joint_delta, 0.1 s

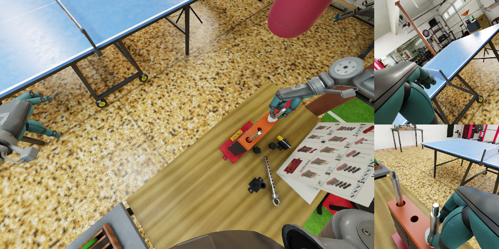R joints 53 95 -67 100 138 -75 -52, 359 -426 247, -41 27 -87, 57 82 -1, 4, tips 15 33 124, 16 60 125, 7 43 72, -10 40 64. L joints -10 76 18 137 44 -61 48, 499 341 366, 39 -1 -92, -92 0 -39, 96, tips 15 12 123, 21 -106 124, 4 -106 125, -13 -107 122. Torso joints 373. Base. Head -15 68. Camera 215 -15 752, 36 -10 -93, -26 -97 0

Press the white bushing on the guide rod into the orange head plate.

R495497495498500507493503t499499500i499503500m500500502r500500502 L499499501500500500499500
